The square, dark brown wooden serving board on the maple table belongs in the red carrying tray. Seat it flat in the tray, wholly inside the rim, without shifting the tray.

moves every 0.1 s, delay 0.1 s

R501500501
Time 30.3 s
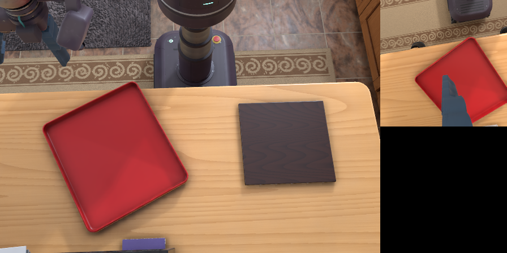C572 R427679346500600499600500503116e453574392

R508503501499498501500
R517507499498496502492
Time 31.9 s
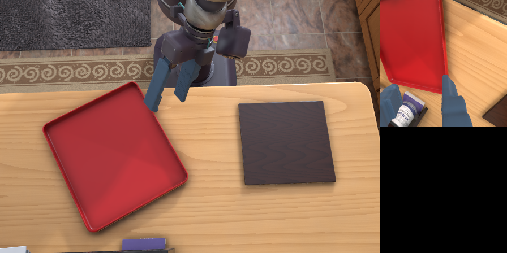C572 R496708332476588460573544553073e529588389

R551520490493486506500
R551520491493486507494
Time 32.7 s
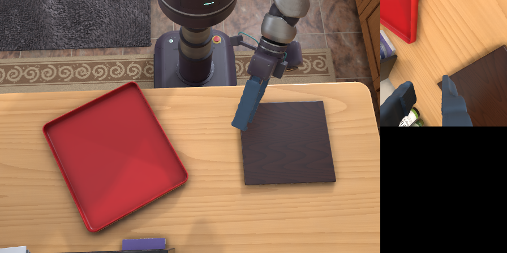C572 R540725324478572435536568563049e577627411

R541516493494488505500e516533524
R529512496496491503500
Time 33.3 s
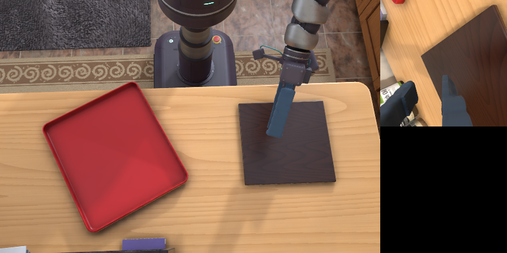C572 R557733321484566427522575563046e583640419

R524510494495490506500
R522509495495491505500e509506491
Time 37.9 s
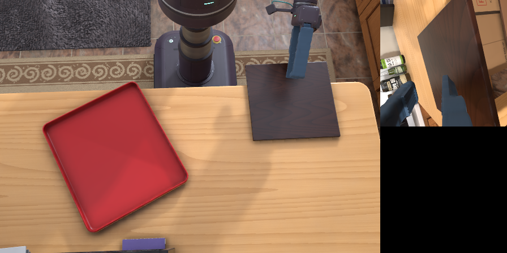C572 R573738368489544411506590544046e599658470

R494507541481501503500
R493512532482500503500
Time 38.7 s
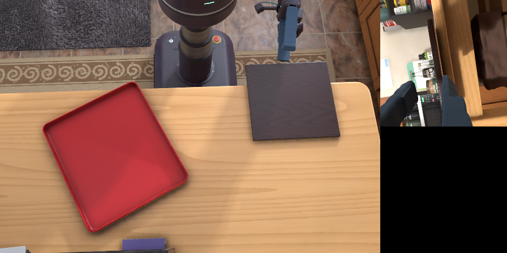C572 R571750382485500401500600500041e601700475

R500499473
R500496475500499500493
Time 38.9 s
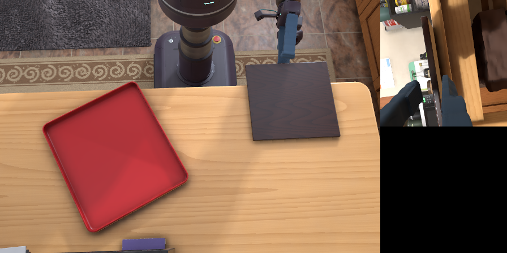C572 R571751376486500401500600500033e602700469

R500495482500499500500
R499496488
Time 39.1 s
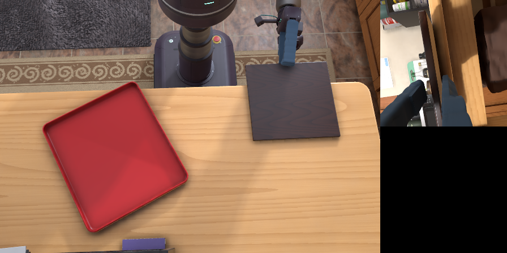C572 R571749371486500401500600500026e602699464

R499498495
hold
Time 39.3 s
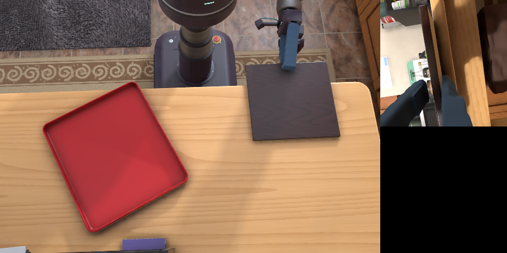C572 R571749369487500401500600500026e603698463

hold
R499500500500500500474
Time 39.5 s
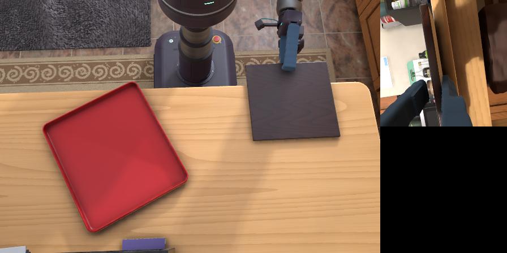C572 R571749369487500401500600500026e602698463

hold
hold
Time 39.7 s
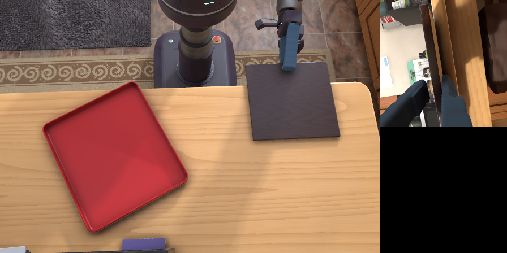C572 R571748369487500401500600500013e603698463

hold
hold
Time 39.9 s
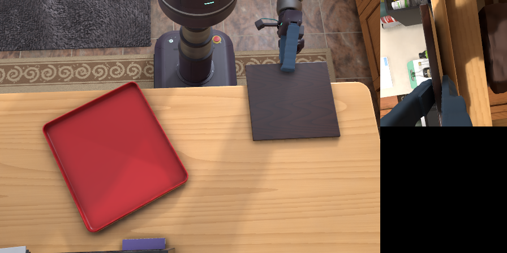C572 R571748368487500401500600500011e603698463

R499496500
R498490498501501500500
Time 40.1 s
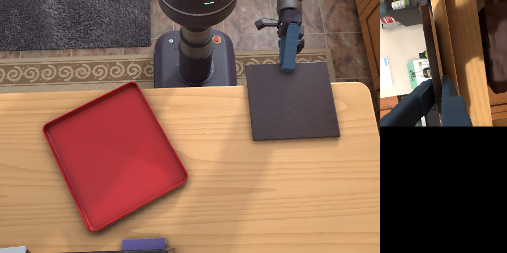C572 R571748368487500401500600500011e603697463

R494480493501503500500
R489471487501505500500
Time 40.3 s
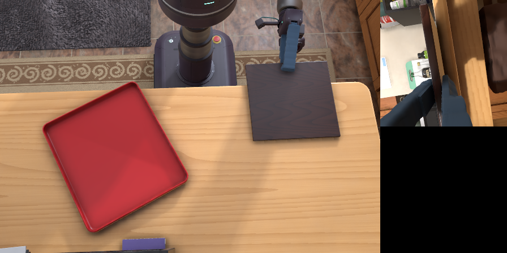C572 R571746368487504401500600504011e604691462

R484465480502508500500
R478463473504510500500
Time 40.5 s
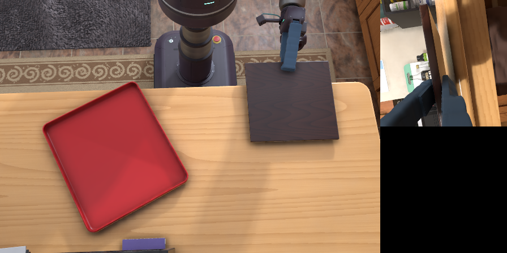C572 R568739364483509402500600509011e605679456

R472465468505513499500
R468469466506514499500
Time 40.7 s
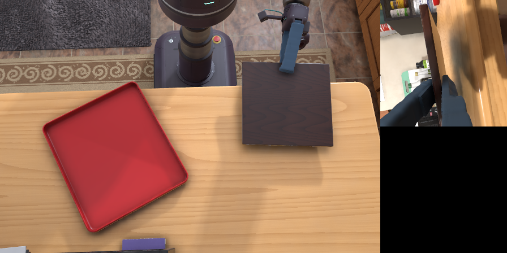C572 R563731358476517404501599517011e605664445

R464472465506513499500
R463475467507512498500
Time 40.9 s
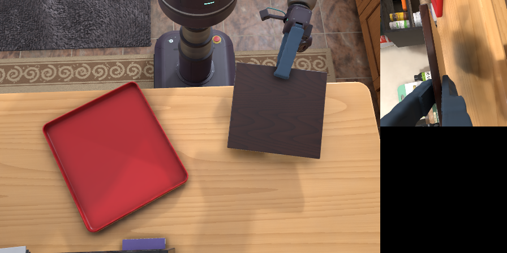C572 R556725350466525409504597524011e601650430

R461476469506513498500
R458477469507514498500
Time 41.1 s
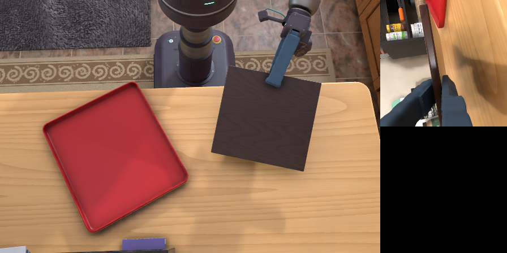C572 R548720343459533415509594532011e595637417

R456480472507513497500
R455481474507512497500
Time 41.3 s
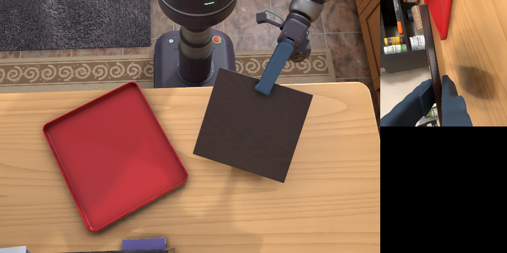C572 R539716337451541423515591539011e585625403

R453482476505512497500e460468464
R451485477504513498500
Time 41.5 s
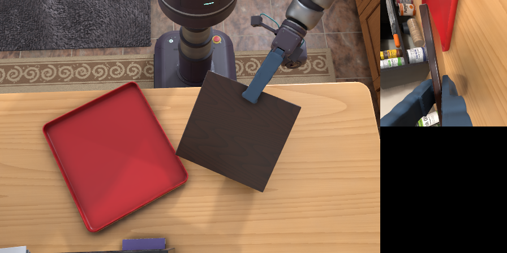C572 R529712331446548431522587543011e575616394

R450489479502512498500
R449492481500512499500
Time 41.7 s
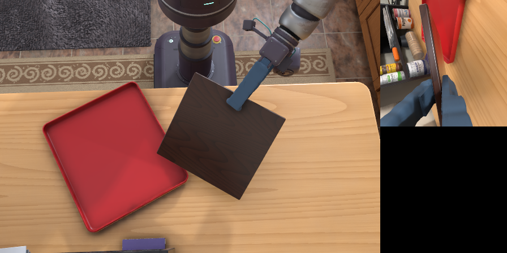C572 R519709326440553440529584545011e564611385

R448495483499512500500
R446498486499511500500
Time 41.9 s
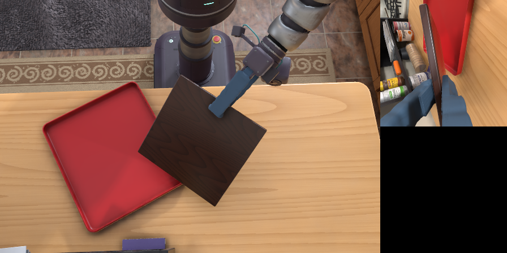C572 R507708321435554447534583543011e554609377

R446500489498511500500
R445499490498512501500
